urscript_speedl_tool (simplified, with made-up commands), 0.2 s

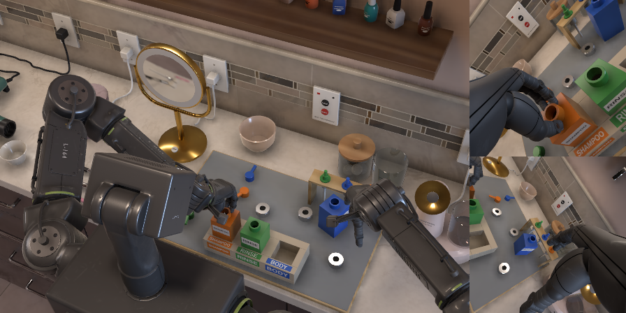R 169 1058 757, 0 100 0, -5 0 100, 81, tips 13 -11 103, 20 89 104, 5 90 105, -8 33 56, -18 33 51. L -97 1202 899, 0 100 3, -54 2 -84, 19, tips 13 -21 104, 21 -52 105, 5 -54 104, -8 -36 47, -18 -35 42. Base. Camera 2192, -5 75 66, 100 6 0

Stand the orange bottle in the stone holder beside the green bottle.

right: speedl(in_tool([0.000, 0.000, 0.000, 0.00, 0.00, 0.00]), a=5)
right: rq_move(0)
right: set_thumb([0.000, 0.000, 0.000])
right: set_index([0.000, 0.000, 0.000])
right: set_middle([0.000, 0.000, 0.000])
right: set_ring([0.000, 0.000, 0.000])
right: set_little([0.000, 0.000, 0.000])
left: speedl(in_tool([0.000, 0.002, 0.021, 0.00, 0.00, 0.00]), a=5)
left: rq_move(241)
left: set_thumb([0.000, 0.000, 0.000])
left: set_index([0.000, 0.000, 0.000])
left: set_middle([0.000, 0.000, 0.000])
left: set_ring([0.000, 0.000, 0.000])
left: set_little([0.000, 0.000, 0.000])
set_base([0.000, 0.000, 0.00])
